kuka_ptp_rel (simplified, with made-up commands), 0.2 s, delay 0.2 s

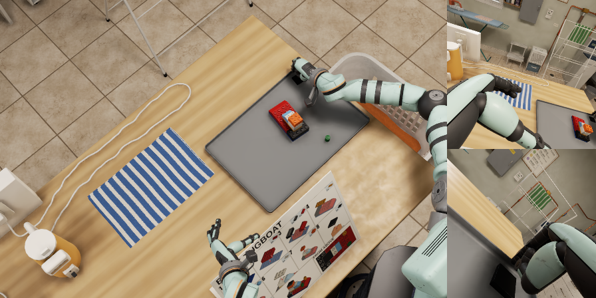R joints 29 74 -26 81 28 -49 87, 592 -600 24, 39 -27 -88, 73 -50 47, 0, tips 18 37 67, 14 41 105, 5 36 62. L joints 97 62 -51 95 119 -66 99, 546 44 363, -15 -84 -53, -98 6 19, 81, tips 13 10 103, 18 -89 104, 3 -90 105. Torso joints 225. Base. Camera 355 364 1701, 20 -35 -92, -94 -34 -8

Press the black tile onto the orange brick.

R: PTP_REL {A1 -1.52, A2 0.59, A3 0.84, A4 2.23, A5 -0.22, A6 -1.28, A7 1.41}
L: PTP_REL {A1 -0.03, A2 0.08, A3 0.05, A4 0.05, A5 0.05, A6 0.00, A7 -0.02}
